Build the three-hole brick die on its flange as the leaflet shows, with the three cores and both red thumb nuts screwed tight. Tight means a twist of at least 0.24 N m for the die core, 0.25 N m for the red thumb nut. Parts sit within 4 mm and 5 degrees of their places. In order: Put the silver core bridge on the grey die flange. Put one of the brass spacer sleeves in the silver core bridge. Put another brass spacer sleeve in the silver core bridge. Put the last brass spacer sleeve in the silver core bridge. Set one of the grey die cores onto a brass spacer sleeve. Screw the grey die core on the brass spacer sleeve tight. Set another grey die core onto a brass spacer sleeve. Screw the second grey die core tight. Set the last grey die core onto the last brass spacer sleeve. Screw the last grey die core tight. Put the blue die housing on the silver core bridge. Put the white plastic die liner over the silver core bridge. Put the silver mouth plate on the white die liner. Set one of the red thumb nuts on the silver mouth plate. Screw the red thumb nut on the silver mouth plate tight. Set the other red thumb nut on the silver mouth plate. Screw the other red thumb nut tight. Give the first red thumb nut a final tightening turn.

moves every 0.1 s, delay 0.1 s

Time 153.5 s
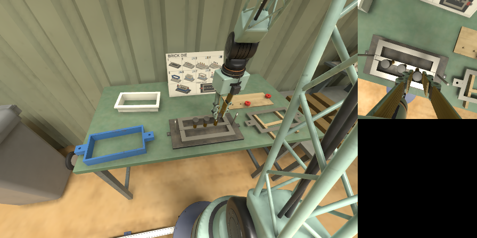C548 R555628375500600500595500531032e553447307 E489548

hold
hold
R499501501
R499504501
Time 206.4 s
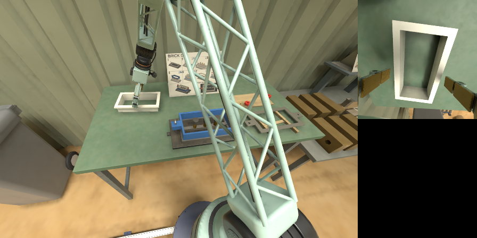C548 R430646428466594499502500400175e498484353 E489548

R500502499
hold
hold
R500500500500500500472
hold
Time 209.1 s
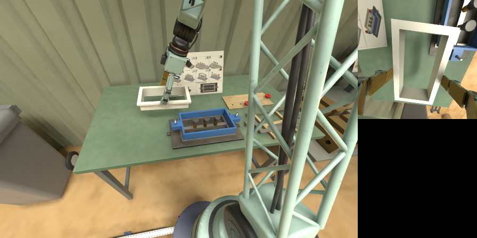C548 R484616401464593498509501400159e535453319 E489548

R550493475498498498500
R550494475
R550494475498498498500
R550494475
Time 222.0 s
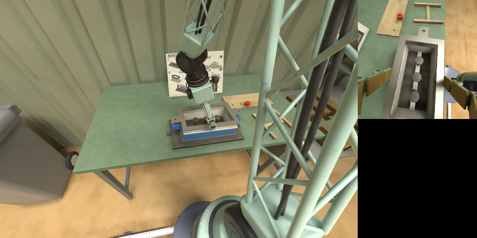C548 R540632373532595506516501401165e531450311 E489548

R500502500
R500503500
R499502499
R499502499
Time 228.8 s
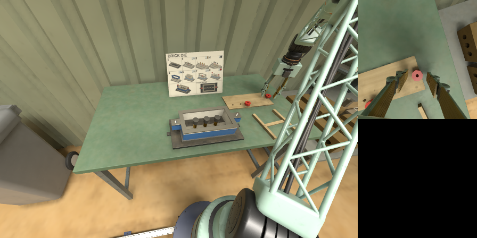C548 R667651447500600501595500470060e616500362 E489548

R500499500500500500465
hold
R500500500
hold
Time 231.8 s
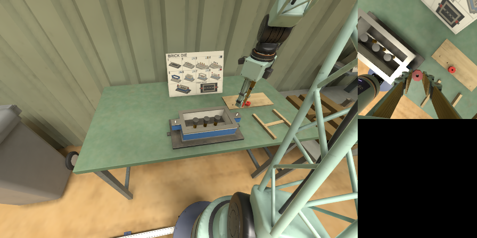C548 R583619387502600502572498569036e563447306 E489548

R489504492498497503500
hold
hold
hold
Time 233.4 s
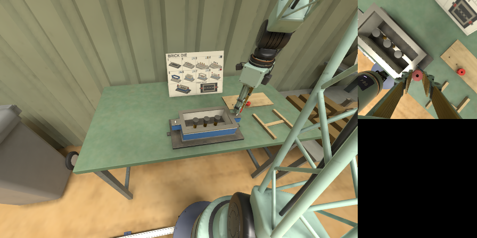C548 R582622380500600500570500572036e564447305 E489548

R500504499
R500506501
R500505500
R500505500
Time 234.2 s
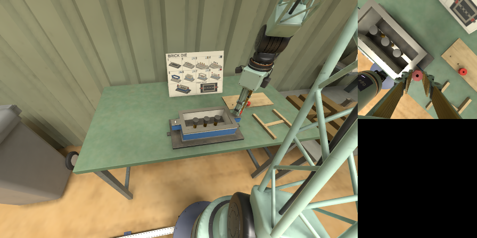C548 R583625380500600500570500572036e564448308 E489548

hold
hold
hold
hold
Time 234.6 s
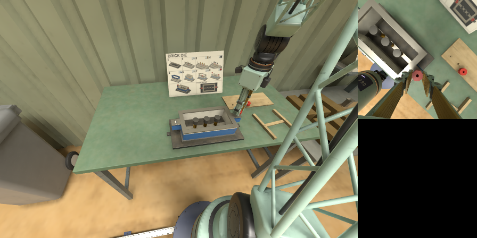C548 R583625380500600500570500572036e564448308 E489548

R500500500501517500500
R500501500501534500500
R500501500500540500500
R500501500500540500500
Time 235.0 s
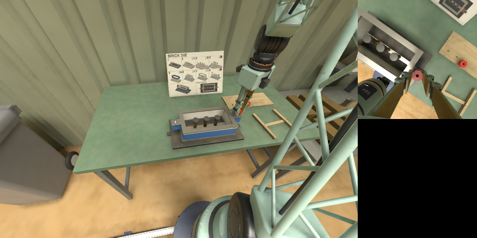C548 R583625380500600500589499546036e564448308 E489548

R500501500501541500500
R500501500501541500500
R499501500500540500500
R499501500500540500500
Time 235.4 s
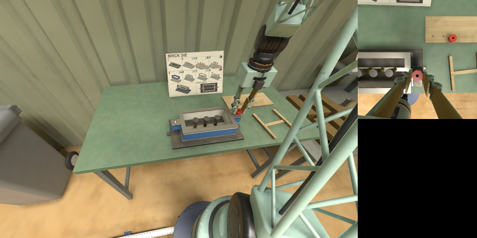C548 R583625380501600500599499487036e564448308 E489548

R499501500500540500500
R500501500500540500500
R499501500500541500500
R499501500500541500500
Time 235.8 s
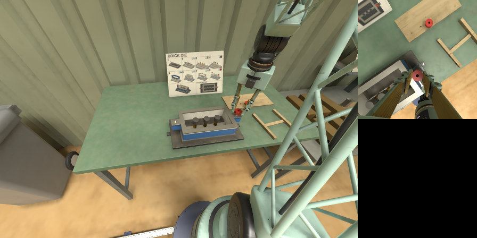C548 R583625380501600500574499433036e564448308 E489548

R499501500500540500500
R499501500500540500500
R499501500500540500500
R499501500500541500500
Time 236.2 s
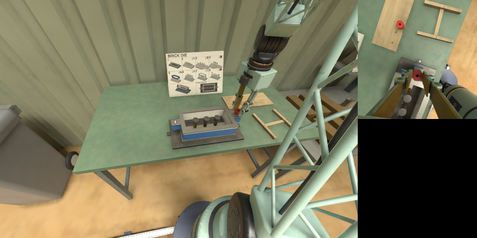C548 R583625380501600499522499403036e564448309 E489548

R499501500500541500500
R499501500500540500500
R499501500500540500500
R499501500500541500500
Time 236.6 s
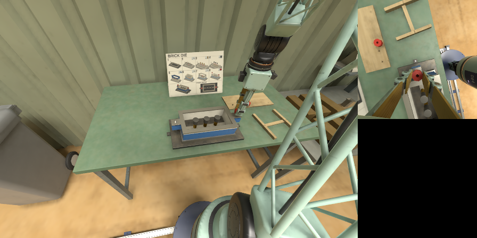C548 R583625380500600499463499407036e565449309 E489548

R499501500500541500500
R499501500500541500500
R499501500500540500500
R499501500500540500500
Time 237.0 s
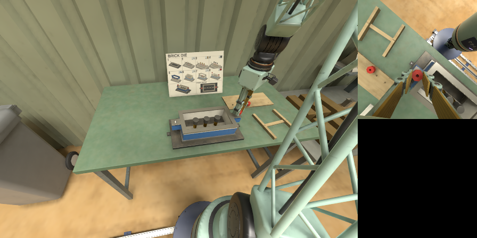C548 R583625380500600499416499446036e565449309 E489548

R499501501500540500500
R499501501500538500500
R499501501500524500500
hold
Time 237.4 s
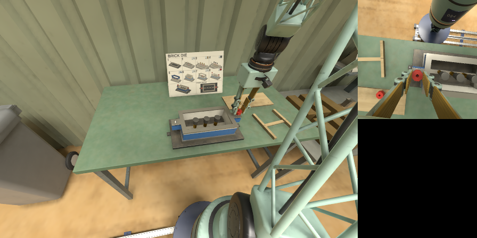C548 R583625380499600499400499499036e565449309 E489548

R499501501500501500500
hold
hold
R500500500500500500500
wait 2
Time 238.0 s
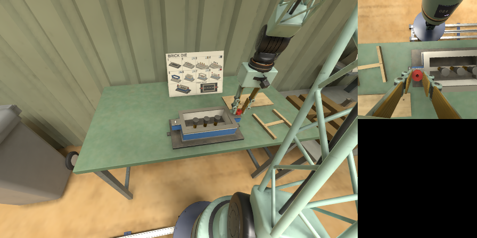C548 R583625380499600499400499502036e565448308 E489548

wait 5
R500500500500500500514
hold
R499501500500499500500
R499501501500498500500
R500501501500496500500
R500500500500482500500
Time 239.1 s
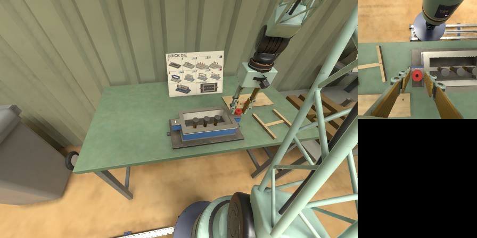C548 R583625380499600499400499500050e565449309 E489548

R500500499500467500500
R500500500500459500500
R500500500500459500500
R500500500500459500500
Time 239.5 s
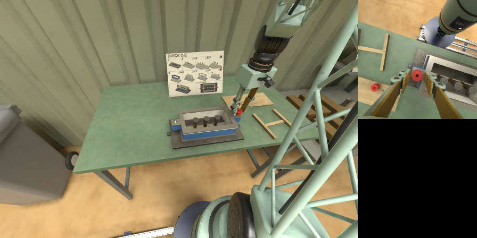C548 R583625380500600499411499454050e565449309 E489548

R500500500500459500500
R500500500500459500500
R500500500500459500500
R500500500500459500500
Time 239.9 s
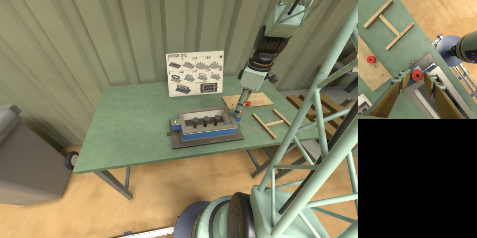C548 R583625380500600499454499411050e565449309 E489548

R500500500500459500500
R500500500500459500500
R500500500500459500500
R500500500500460500500
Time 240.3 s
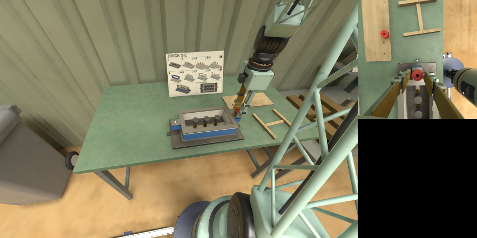C548 R583625380501600500515499401050e564449309 E489548

R500500500500460500500
R500500500500459500500
R500500500500459500500
R500500500500459500500
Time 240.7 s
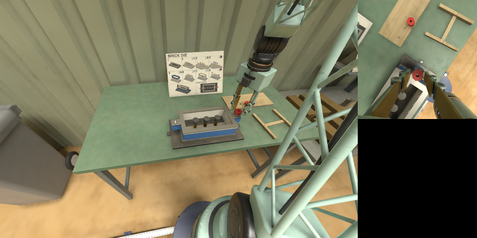C548 R582625380501600500569499427050e564448308 E489548

R501500500500459500500
R501500500500459500500
R500500500500459500500
R499500500500460500500
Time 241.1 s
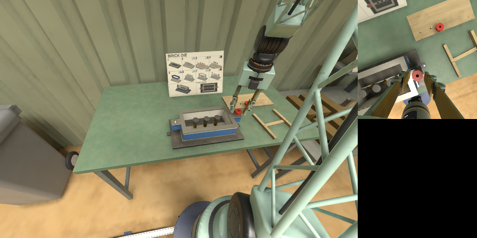C548 R583625380500600500598500481050e564448308 E489548

R500500500500460500500
R500500500500459500500
R500500500500459500500
R500500500500459500500
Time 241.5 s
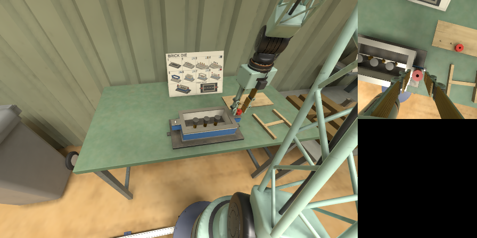C548 R583625380500600500591500541050e565448308 E489548

R500500500500459500500
R500500500500459500500
R500500500500459500500
R500500500500459500500
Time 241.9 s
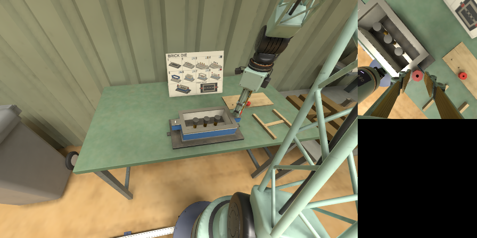C548 R583625380500600500551500586050e565448308 E489548

R500500500500459500500
R500500500500460500500
R500500500501459500500
R500500500500459500500
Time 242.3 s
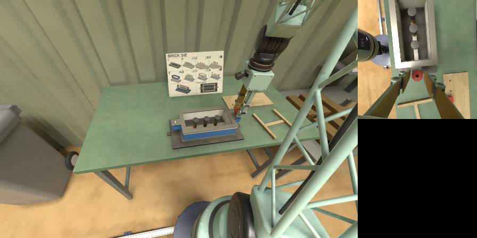C548 R583625380499600500492500600050e565448308 E489548

R500500500500459500500
R500500501500459500500
R500500500500467500500
R500500500500483500500
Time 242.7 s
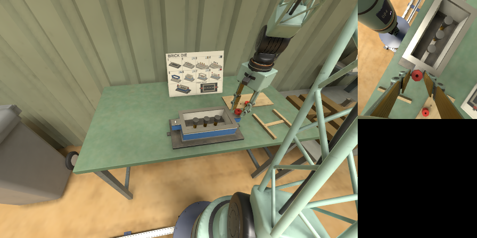C548 R583625380499600500436500577050e565448308 E489548

R500500500500496500475
hold
hold
hold
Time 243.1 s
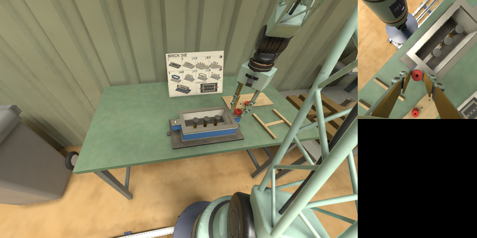C548 R583625380499600500430500571037e565448308 E489548

R500500500500509500500
R500500500500524500500
R500500500500536500500
R499500500500541500500
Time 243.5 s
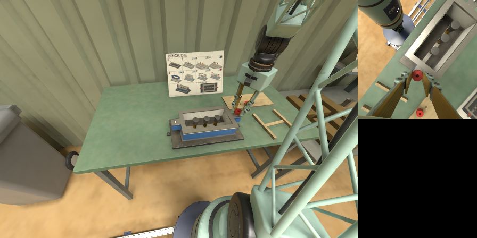C548 R583625380499600500448500586036e565448308 E489548

R499500500500541500500
R500500500500541500500
R500500500500541500500
R500500500500541500500
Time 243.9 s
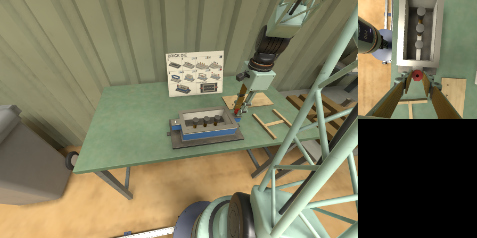C548 R583625380500600500508500600036e565448308 E489548

R500500500500541500500
R500500500500541500500
R500500500500541500500
R500500500500541500500
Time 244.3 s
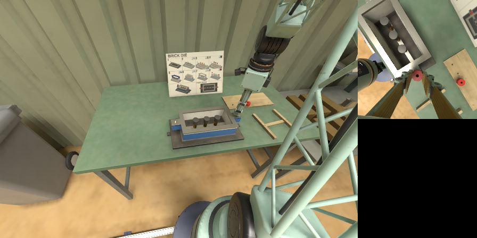C548 R583625380500600501564500577036e565448308 E489548

R500500500500542500500
R500500500500541500500
R500500500500541500500
R500501500500541500500
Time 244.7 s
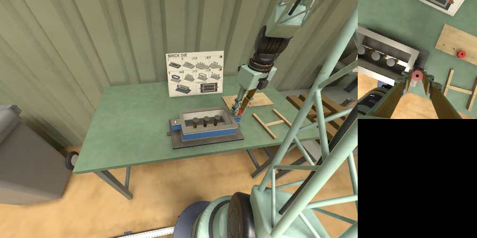C548 R583625380501600500597499526036e564448308 E489548

R500501500500541500500
R500501500500541500500
R500501500500541500500
R500501500500541500500
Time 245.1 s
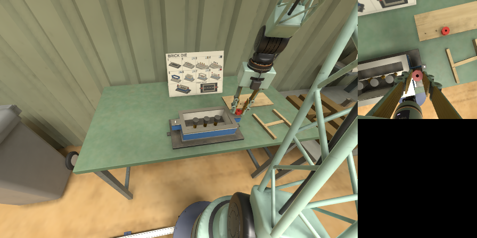C548 R583625380501600500594499465036e564448309 E489548

R500501500500541500500
R500501500500541500500
R499501500500541500500
R499501500500541500500
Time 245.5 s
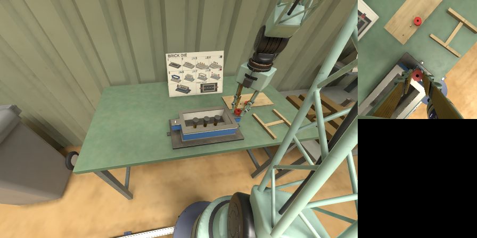C548 R583626380501600500556499417036e564449309 E489548

R499501500500541500500
R500501500500541500500
R500501500500541500500
R499501500500541500500
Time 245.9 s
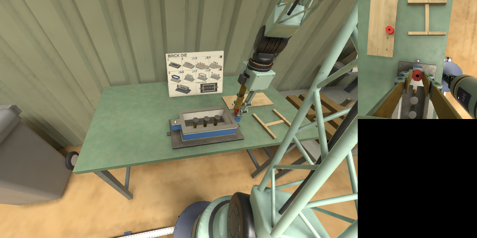C548 R583626380500600499498499400036e565449309 E489548

R499501500500541500500
R499501500500541500500
R499501500500541500500
R499501500500541500500
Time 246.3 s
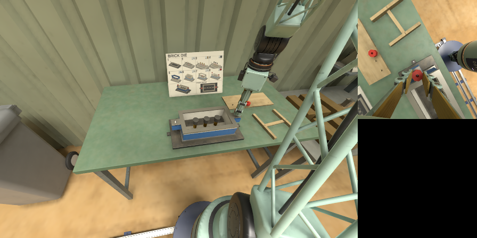C548 R583626380500600499440499420036e565449309 E489548

R499501500500541500500
R499501500500541500500
R499501500500541500500
R499501500500541500500
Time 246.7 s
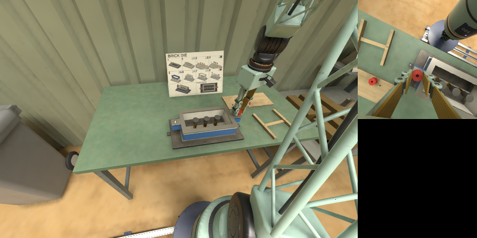C548 R583626380500600499405500469036e565449309 E489548

R499501500500529500500
R499501500500512500500
hold
R499501500500500500500
